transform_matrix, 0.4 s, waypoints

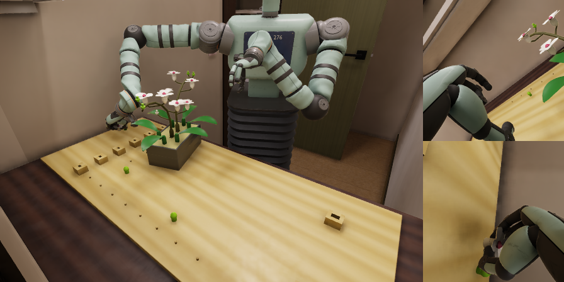R 300 -593 45, -52 -16 -84, 31 -95 0, 4, tips 15 26 90, 16 48 91, 6 36 56. L 384 -100 257, 44 -20 -88, -84 24 -48, 39, tips 13 -4 96, 13 -75 97, 5 -36 62. Base. Camera 1093 -34 474, -85 -17 -49, -19 98 -3
right matrix: 0.800 0.308 -0.515 0.300 0.260 -0.951 -0.164 -0.593 -0.541 -0.003 -0.841 0.045; gripper: 0.004; thumb: 0.015 0.026 0.090; index: 0.016 0.048 0.091; middle: 0.006 0.036 0.056
left matrix: -0.309 -0.844 0.438 0.384 -0.949 0.245 -0.198 -0.100 0.060 -0.477 -0.877 0.257; gripper: 0.039; thumb: 0.013 -0.004 0.096; index: 0.013 -0.075 0.097; middle: 0.005 -0.036 0.062
base: 0.000 0.000 0.000

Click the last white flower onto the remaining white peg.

right matrix: 0.799 0.307 -0.517 0.300 0.259 -0.952 -0.164 -0.593 -0.542 -0.003 -0.840 0.047; gripper: 0.000; thumb: 0.015 0.028 0.089; index: 0.016 0.045 0.090; middle: 0.006 0.037 0.054
left thumb: 0.013 -0.005 0.096; index: 0.013 -0.074 0.097
